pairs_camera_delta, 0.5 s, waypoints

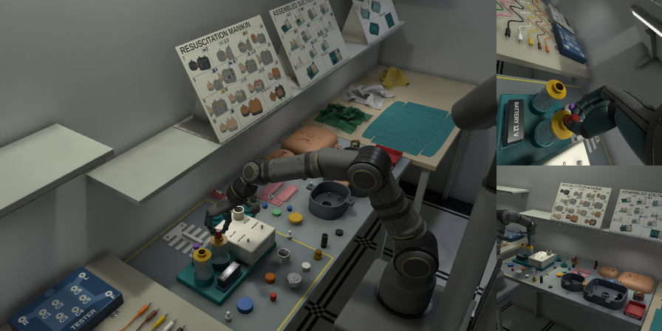R -86 189 1274, -2 84 54, -100 2 -7, 11, tips 13 28 104, 20 52 105, 5 51 105. Base. Camera 1018, 0 -84 -55

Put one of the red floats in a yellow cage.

position x=+0 y=+8 z=+5 rotation rx=+0.0 ry=+0.0 rz=+0.0 grip=+4 thumb thumb_x=+0 thumb_y=-1 thumb_z=+0 index index_x=+0 index_y=+1 index_z=+0 middle middle_x=+0 middle_y=+1 middle_z=+0 | base forward=+0 left=+0 turn_left=+0.0
